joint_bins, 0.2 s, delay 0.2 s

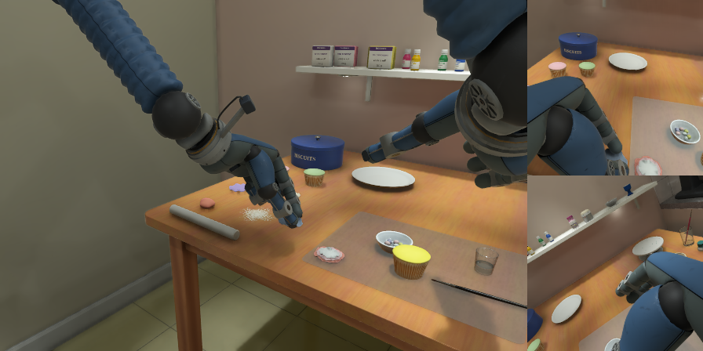R joints 142 5 -44 118 -64 66 112, 680 -485 271, 47 69 -54, 80 -59 -6, 154, tips 26 -17 196, 37 167 199, 7 168 200, -22 168 194. L joints 121 -12 44 96 56 42 -10, 699 -227 91, 19 -54 -82, -92 -39 4, 5, tips 27 -50 198, 30 -92 200, 11 -70 110, -18 -66 98. Torso joints 153. Camera 88 -616 421, 75 57 -33, 61 -80 1

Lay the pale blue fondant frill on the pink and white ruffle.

128 128 128 128 128 128 128 255 128 128 128 128 128 128 128 128 128 128 128 128 111 124 136 109 129 134 112 2 128 128 128 128 128 128 128 128 128 128 128 128 128
